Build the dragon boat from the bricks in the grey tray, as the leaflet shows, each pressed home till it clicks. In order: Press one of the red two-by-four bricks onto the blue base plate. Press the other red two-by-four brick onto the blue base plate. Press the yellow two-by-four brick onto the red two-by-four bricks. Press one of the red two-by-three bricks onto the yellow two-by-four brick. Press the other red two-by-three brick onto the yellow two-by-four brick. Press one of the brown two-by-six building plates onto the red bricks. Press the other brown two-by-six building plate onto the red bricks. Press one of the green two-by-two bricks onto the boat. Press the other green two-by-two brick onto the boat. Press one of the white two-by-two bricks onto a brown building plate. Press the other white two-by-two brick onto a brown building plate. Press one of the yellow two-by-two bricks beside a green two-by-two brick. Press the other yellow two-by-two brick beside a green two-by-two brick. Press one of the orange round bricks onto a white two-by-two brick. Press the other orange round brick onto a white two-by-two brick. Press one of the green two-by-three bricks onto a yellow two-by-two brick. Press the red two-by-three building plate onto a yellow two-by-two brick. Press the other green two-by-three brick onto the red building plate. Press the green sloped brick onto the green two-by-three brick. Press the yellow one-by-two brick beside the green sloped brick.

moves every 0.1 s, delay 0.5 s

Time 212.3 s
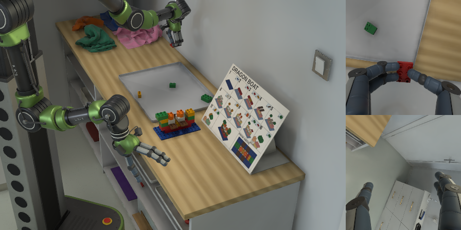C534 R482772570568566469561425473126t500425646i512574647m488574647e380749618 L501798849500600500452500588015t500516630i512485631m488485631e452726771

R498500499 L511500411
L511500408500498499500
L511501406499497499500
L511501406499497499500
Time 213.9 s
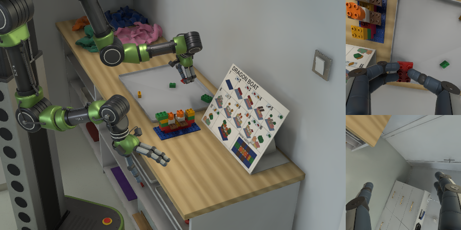C534 R482772570568566469561425473126t500425646i512574647m488574647e380749618 L515799752507600502450502587014t500516630i512485631m488485630e433747727

L503517487499502513500
L501511495499501510500
hold
hold
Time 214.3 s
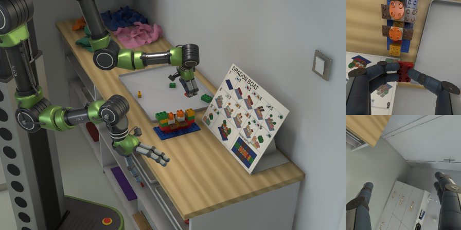C534 R482772570568566469560425473126t500425646i512574647m488574647e380749618 L518800730514599501457505590014t500516630i512485631m488485630e432747723

L499500501500500501500
hold
hold
hold
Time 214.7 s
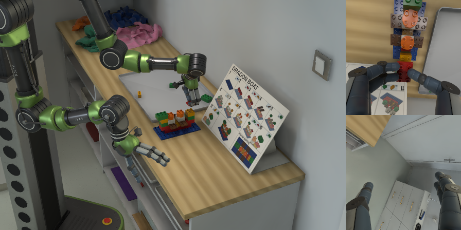C534 R482772570568566469561425473126t500425646i512574647m488574647e380749618 L519806723503600500459501591014t500516630i512485631m488485630e440745721

L498506501502500501500
L497512501504500501500
L497516501504500501500
L498515501
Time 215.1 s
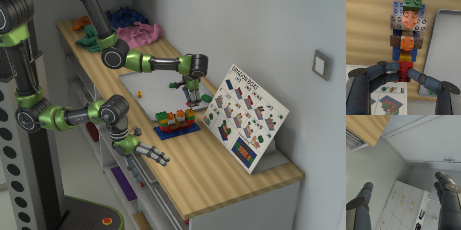C534 R482772570568566469560425473126t500425646i512574647m488574647e380749618 L519807723500600500460500591014t500516630i512485631m488485630e441744720

L499510501
L499506500
hold
Lt500494496i500504498
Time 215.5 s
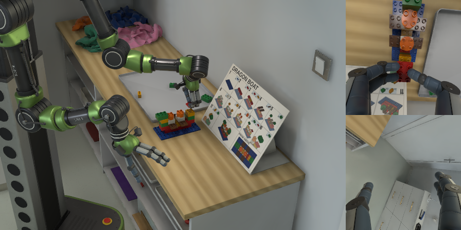C534 R482772570568566469560425473126t500425646i512574647m488574647e380749618 L519809723499600502460498591014t500516630i512485631m488485630e442744720

hold
hold
hold
hold
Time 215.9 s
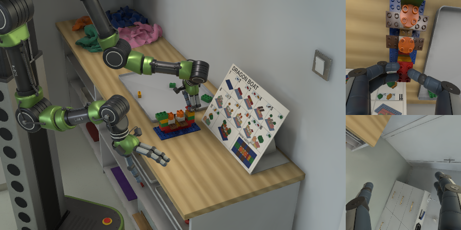C534 R482772570568566469560425473126t500425646i512574647m488574647e380749618 L519813723499600504460496591014t500516630i512485631m488485630e443744720

hold
L499499501
hold
hold
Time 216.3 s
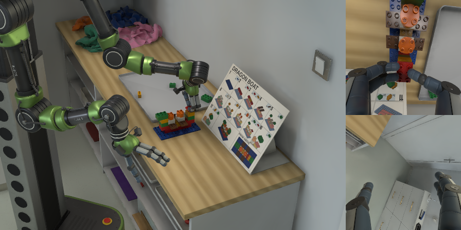C534 R482772570568566469560425473126t500425646i512574647m488574647e380749618 L519813723499600504460496591015t500516630i512485631m488485631e442744720

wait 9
L499501500
L499502499
L499503499
L499503499
L498504500
L498504500
L497506500500500501500
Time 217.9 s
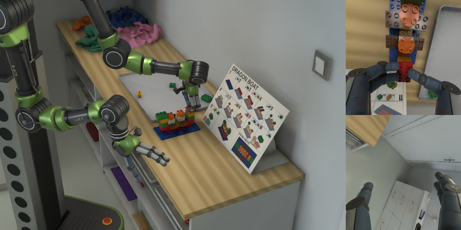C534 R482772570568566469560425473126t500425646i512574647m488574647e380749618 L519813724499600504460496591015t500516630i512485631m488485631e442744720

L497510500
L496512500
L495513500
hold
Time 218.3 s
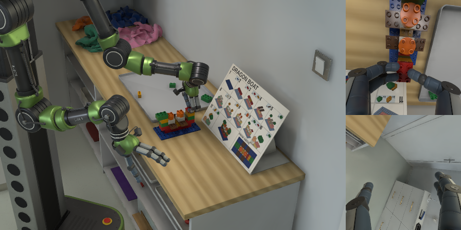C534 R482772570568566469560425473126t500425646i512574647m488574647e380749618 L519814723499600504459496591015t500516630i512485630m488485630e443743720

hold
hold
L494513500499500502500
L494514500
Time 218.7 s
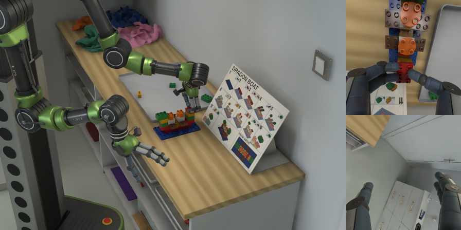C534 R481772570568566469560425473126t500425646i512574647m488574647e380749618 L519815723499600504459496591015t500516628i512484630m488485630e443743720

L494515500
hold
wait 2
L496509501
L497504501499500500500
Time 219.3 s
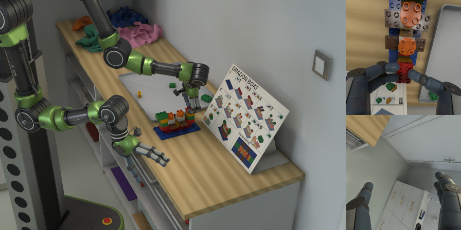C534 R481772570568566469560425473126t500425646i512574647m488574647e380749618 L519815723498600504460496591015t500517628i512484629m488485629e444743720

L498501501
L499498500500500499500
L499495500
L499494500
L499493500
L499494500
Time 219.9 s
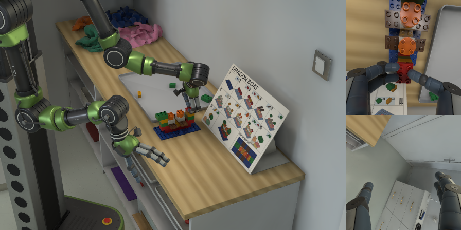C534 R482772570568566469560425473126t500425646i512574647m488574647e380749618 L519815723498600504460496591015t500517628i512484629m488485629e444743720

hold
hold
hold
hold
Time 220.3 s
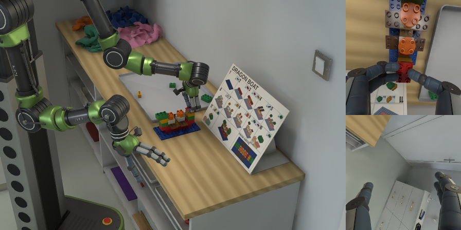C534 R482772570568566469561425473126t500425646i512574647m488574647e380749618 L519814723499600504460496591015t500516629i512484630m488484630e443744720

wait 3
L499500501
L498501501
L498502501
L498503500
L499503500
L499503500
L499503500
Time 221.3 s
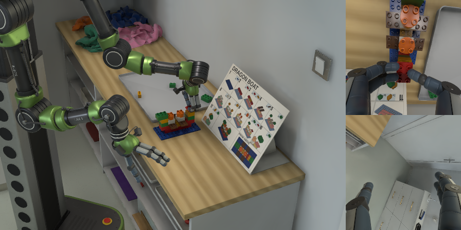C534 R482772570568566469560425473126t500425646i512574647m488574647e380749618 L519813723499600504460496591015t500516629i512484630m488484630e443744720

L499504500
L498507500
L497509500500500501500
L496512500
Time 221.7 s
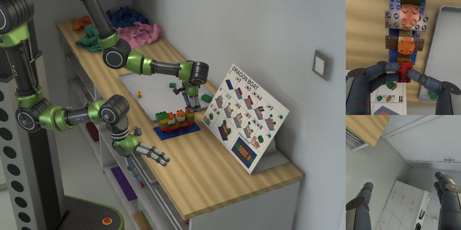C534 R482772570568566469560425473126t500425646i512574647m488574647e380749618 L519814723499600504460496591015t500516629i512484630m488484630e443744720

L496513500
L495513500
hold
hold
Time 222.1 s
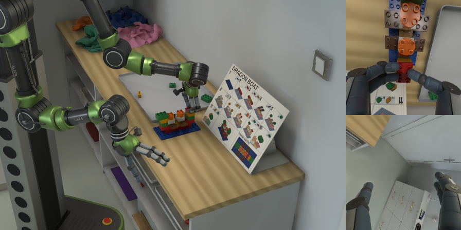C534 R482772570568566469560425473126t500425646i512574647m488574647e380749618 L519815723499600504459496591015t500516629i512484630m488484630e443743720

L495514501
L495515501
hold
hold
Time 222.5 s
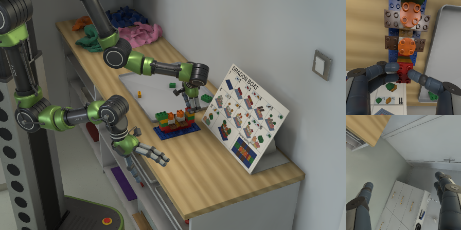C534 R481772570568566469560425473126t500425646i512574647m488574647e380749618 L519815723498600505459495591015t500516628i512484629m488484629e444743719

hold
L496510501
L498505501
L499501501499500500500
L499498501
L499496501
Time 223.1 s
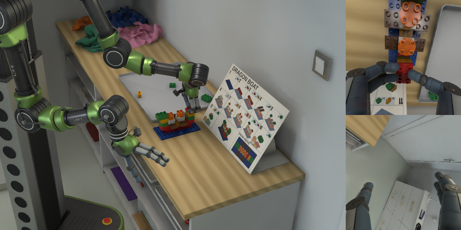C534 R481772570568566469560425473126t500425646i512574647m488574647e380749618 L519815723499600505459495591015t500517627i512484629m488484629e444743719

L499494500
L499494500
L499494500
hold
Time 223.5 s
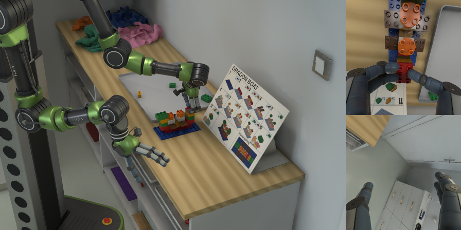C534 R482772570568566469560425473126t500425646i512574647m488574647e380749618 L519815723498600504459495591015t500516628i512484630m488484630e444743720

hold
hold
hold
hold
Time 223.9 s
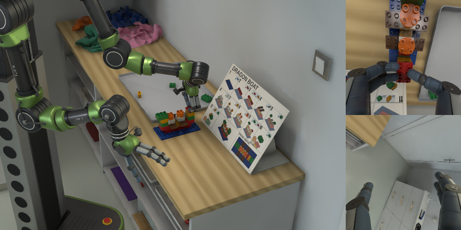C534 R482772570568566469561425473126t500425646i512574647m488574647e380749618 L519814723498600504459496591015t500516629i512484630m488484630e443744720

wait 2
L499501500
L500503500500501500500
L500504500
L500504500
L499504500
L499504500
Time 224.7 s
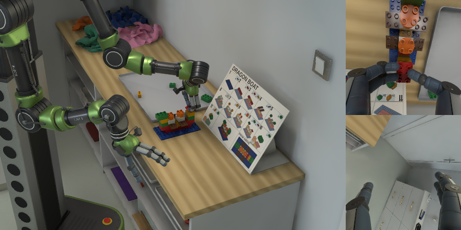C534 R482772570568566469560425473126t500425646i512574647m488574647e380749618 L519813723498600504459496591015t500516629i512484630m488484630e443744720

L498506500
L497509500
L496511500500500501500
L495512500
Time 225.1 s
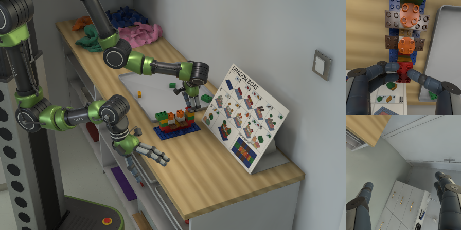C534 R482772570568566469560425473126t500425646i512574647m488574647e380749618 L519814723498600504460496592015t500516629i512484630m488484630e443743720

L495510500
hold
hold
L497504500t500495499i500504499m500503499
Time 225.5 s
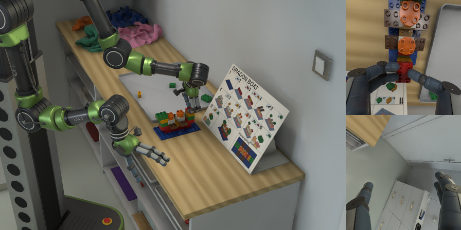C534 R482772570568566469560425473126t500425646i512574647m488574647e380749618 L519815723499600504460496592015t500516629i512484630m488484630e443743720

L499500501499500500500t500498500i500501500m500501500
L499497501t500501500i500499500m500499500
L499495500t500502500i500498500m500498500
L499492500t500504500i500496500m500496500
L499489500500500499500t500504500i500496500m500496500
L499483502500499498500t500503501
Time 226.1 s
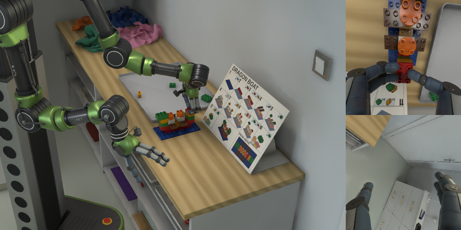C534 R482772570568566469560425473126t500425646i512574647m488574647e380749618 L519816723498600504460495592015t500516628i512484630m488484630e444743720

L500477505500499497500t500502501i500498501m500498501
L503477514500502498500t500502501
L508480524500506499500
L514489538500515500500
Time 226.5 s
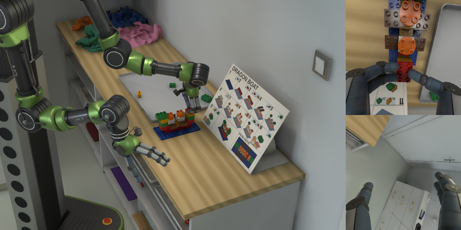C534 R482772570568566469561425473126t500425646i512574647m488574647e380749618 L519815723498600503460496592019t500518628i512482630m488483630e443743720

L519497550500525500500
L522504560500537500500
L524507565500546499500
L524508566500552499500
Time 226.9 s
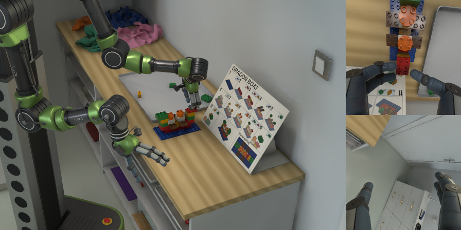C534 R482772570568566469560425473126t500425646i512574647m488574647e380749618 L519808726501600503461497592025t500522629i512479631m488479631e441744721

L524509566501554499500
L524509566501552500500
L524511564501548500500
L521513557500538500500
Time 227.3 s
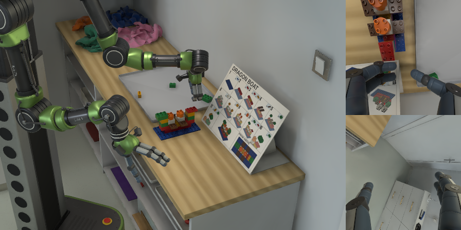C534 R482772570568566469561425473126t500425646i512574647m488574647e380749618 L526807741501600502488498599026t500522629i512479631m488479631e441744725

L517517546500528499500
L511521531500516499500
L506523518
L502518508
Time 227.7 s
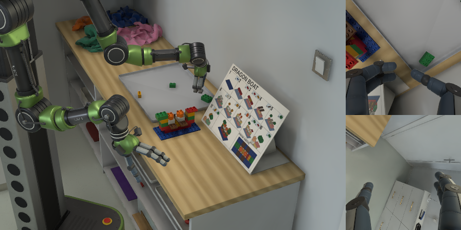C534 R482772570568566469560425473126t500425646i512574647m488574647e380749618 L534810762501600500545500589026t500522629i512479631m488479631e441744732

hold
hold
L499500500500500500500
hold
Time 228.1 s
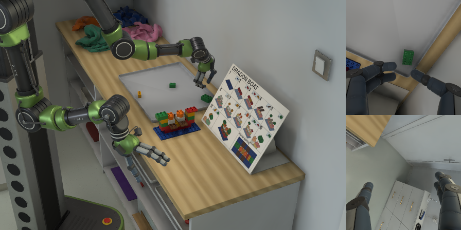C534 R482772570568566469561425473126t500425646i512574647m488574647e380749618 L539816776500600500570500572026t500522629i512479631m488479631e447741738

hold
hold
L498505499
L498511500
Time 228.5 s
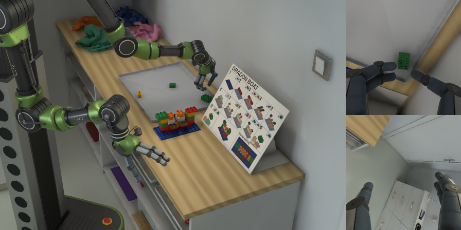C534 R482772570568566469561425473126t500425646i512574647m488574647e380749618 L540820778501600500570500571026t500522629i512479631m488479631e448740739

L498520500
L498525501
L498526500
L499522500
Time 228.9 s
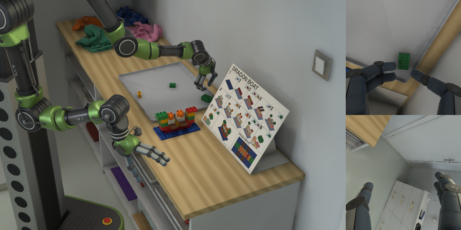C534 R482772570568566469561425473126t500425646i512574647m488574647e380749618 L540820778500600500570500571026t500522629i512479631m488479631e448740739

L499514500
hold
hold
hold
